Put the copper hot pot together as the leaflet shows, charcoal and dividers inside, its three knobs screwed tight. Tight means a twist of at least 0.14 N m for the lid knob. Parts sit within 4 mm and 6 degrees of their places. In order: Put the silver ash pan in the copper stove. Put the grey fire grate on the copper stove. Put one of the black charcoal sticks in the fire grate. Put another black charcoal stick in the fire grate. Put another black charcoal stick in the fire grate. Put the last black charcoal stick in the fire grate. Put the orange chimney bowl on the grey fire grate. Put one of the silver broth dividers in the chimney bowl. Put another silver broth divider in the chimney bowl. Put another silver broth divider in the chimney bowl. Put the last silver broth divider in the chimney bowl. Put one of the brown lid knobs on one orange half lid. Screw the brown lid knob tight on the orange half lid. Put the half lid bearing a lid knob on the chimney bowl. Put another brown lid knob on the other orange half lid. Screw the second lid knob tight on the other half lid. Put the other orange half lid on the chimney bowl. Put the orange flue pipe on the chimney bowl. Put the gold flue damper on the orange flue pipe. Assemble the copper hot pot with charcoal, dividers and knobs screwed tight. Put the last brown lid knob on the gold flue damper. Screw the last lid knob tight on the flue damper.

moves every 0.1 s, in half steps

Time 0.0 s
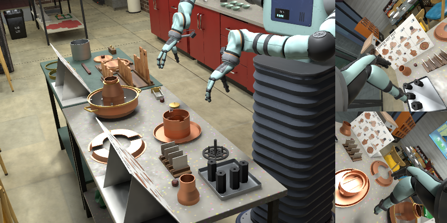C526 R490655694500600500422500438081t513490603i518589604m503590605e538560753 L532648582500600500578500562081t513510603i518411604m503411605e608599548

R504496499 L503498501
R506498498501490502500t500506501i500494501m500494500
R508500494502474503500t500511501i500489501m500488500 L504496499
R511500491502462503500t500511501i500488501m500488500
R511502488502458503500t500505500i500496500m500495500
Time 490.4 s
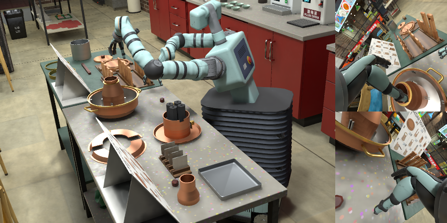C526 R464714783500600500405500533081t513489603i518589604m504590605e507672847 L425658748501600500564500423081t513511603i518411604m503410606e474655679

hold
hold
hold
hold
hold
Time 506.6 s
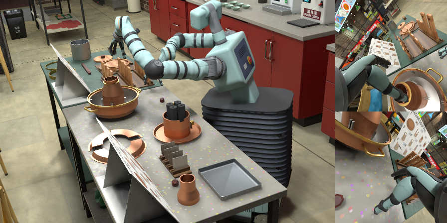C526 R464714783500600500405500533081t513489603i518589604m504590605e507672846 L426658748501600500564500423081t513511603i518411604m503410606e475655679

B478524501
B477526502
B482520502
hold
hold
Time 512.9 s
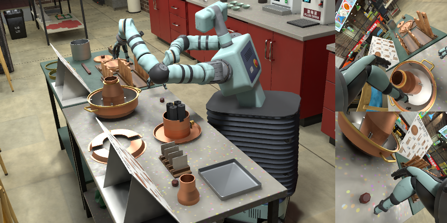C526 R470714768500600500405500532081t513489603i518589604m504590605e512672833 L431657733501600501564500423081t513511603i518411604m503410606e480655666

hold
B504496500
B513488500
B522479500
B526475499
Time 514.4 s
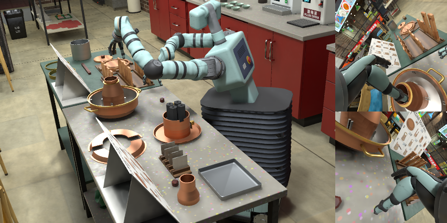C526 R463714783500600500405500533081t513489603i518589604m504590605e506672847 L425658748501600500564500423081t513511603i518411604m503410606e474655680

hold
hold
hold
hold
hold
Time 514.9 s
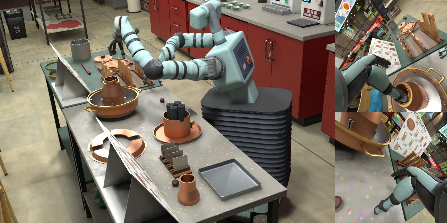C526 R464714783500600500405500532081t513489603i518589604m504590605e506672848 L425658748501600501564500423081t513511603i518411604m503410606e474655680

hold
hold
hold
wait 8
B497503500
B488511501
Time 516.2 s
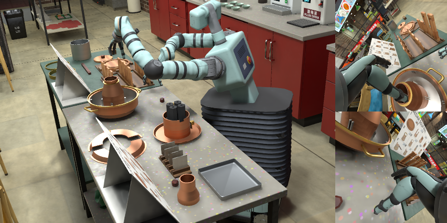C526 R464714783500600500405500532081t513489603i518589604m504590605e506672847 L425658748501600500564500423081t513511603i518411604m503410606e474655679

B477520501
B472525501
B476523501
B486514501
hold
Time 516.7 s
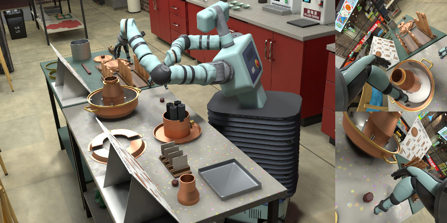C526 R471713765500600501405499532081t513489603i518589604m504590605e513672832 L433657730500600502565501424081t513511603i518411604m503410606e481655665

hold
hold
hold
hold
hold
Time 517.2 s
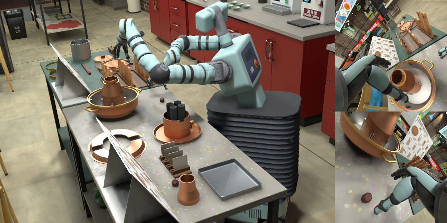C526 R471713767500600500405500532081t513489603i518589604m504590605e512672832 L432657732500600501565500424081t513511603i518411604m503410606e481655664

hold
hold
hold
hold
hold
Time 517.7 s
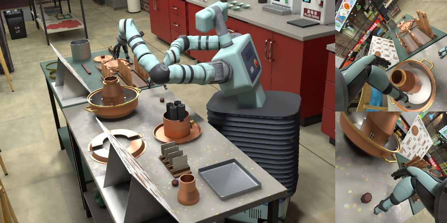C526 R470714767500600500405500532081t513489603i518589604m504590605e513672832 L432658732501600501565500424081t513511603i518411604m503410606e481655665

hold
B501499500
B508492500
B518481500
B525474500
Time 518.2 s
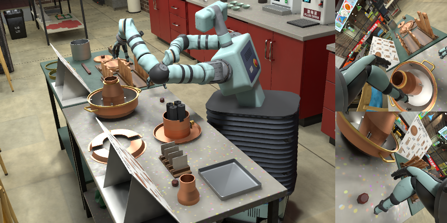C526 R469713769500600501405500532081t513489603i518589604m504590605e511672838 L431657734500600501565501424081t513511603i518411604m503410606e478655670

B526473499
B520479499
B510490500
hold
hold
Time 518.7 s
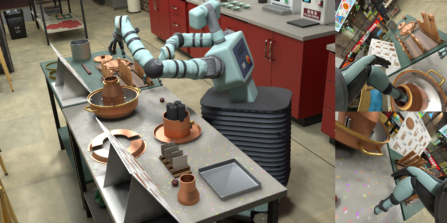C526 R464713784500600500405500532081t513489603i518589604m504590605e506671849 L425657749500600500565500424081t513511603i518411604m503410606e474655681

hold
hold
hold
hold
hold
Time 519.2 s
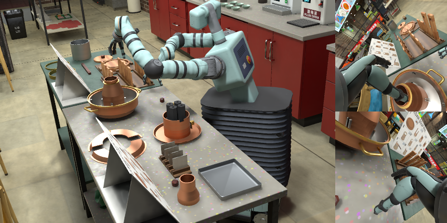C526 R464714784500600500405500532081t513489603i518589604m504590605e506672849 L425658749501600500565500424081t513511603i518411604m503410606e474655681

hold
hold
hold
hold
hold
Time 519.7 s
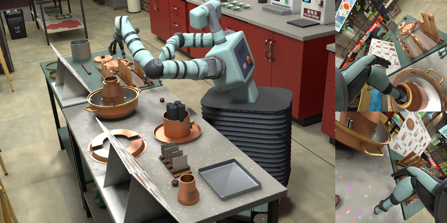C526 R464714784500600500405500532081t513489603i518589604m504590605e506672849 L425658749501600500565500424081t513511603i518411604m503410606e474655681

hold
hold
hold
hold
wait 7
B497504500
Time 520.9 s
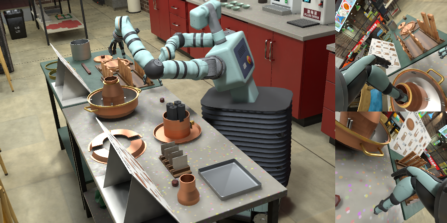C526 R464714784500600500405500532081t513489603i518589604m504590605e506672849 L425658749501600500565500424081t513511603i518411604m503410606e474655681

B488513499
B479523498
B476527498
B479523499
B488513500
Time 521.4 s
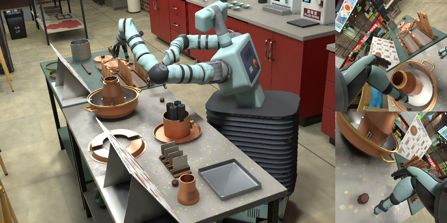C526 R470713768500600501405499533081t513489603i518589604m504590605e511672835 L431657732500600501564501423081t513511603i518411604m503410606e479655667

hold
hold
hold
hold
hold
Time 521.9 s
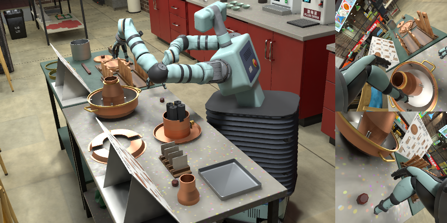C526 R469714769500600500405500533081t513489603i518589604m504590605e512672834 L430657734500600501564500423081t513511603i518411604m503410606e479655667

hold
hold
hold
hold
hold
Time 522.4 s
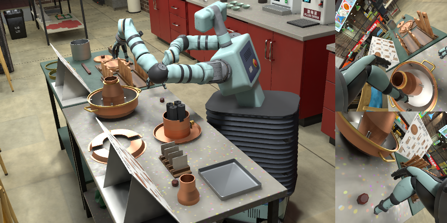C526 R469714770500600500405500533081t513489603i518589604m504590605e512672834 L430658735501600500564500423081t513511603i518411604m503410606e479655667

hold
hold
B502498500
B510490500
B519481501
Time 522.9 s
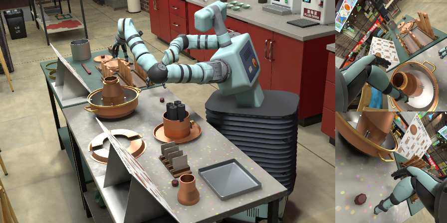C526 R468713772500600501405500533081t513489603i518589604m504590605e511672837 L429657737500600501564501423081t513511603i518411604m503410606e478655669

B523476501
B521479500
B512489500
hold
hold
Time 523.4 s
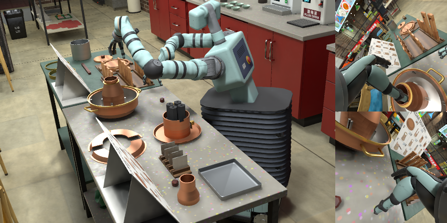C526 R464713782500600500405500532081t513489603i518589604m504590605e506672847 L425657747500600501564500423081t513511603i518411604m503410606e474655679

hold
hold
hold
hold
hold
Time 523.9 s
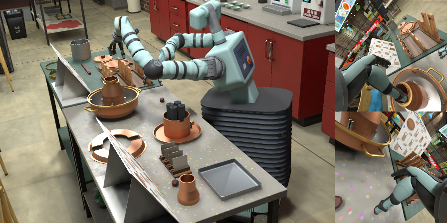C526 R464714783500600500405500533081t513489603i518589604m504590605e506672847 L425658748501600500564500423081t513511603i518411604m503410606e474655680

hold
hold
hold
hold
hold
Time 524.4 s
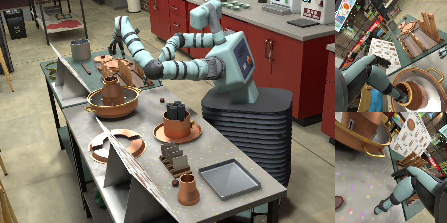C526 R464714782500600500405500532081t513489603i518589604m504590605e506672847 L425658747501600500564500423081t513511603i518411604m503410606e474655679

hold
hold
hold
hold
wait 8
B494505500
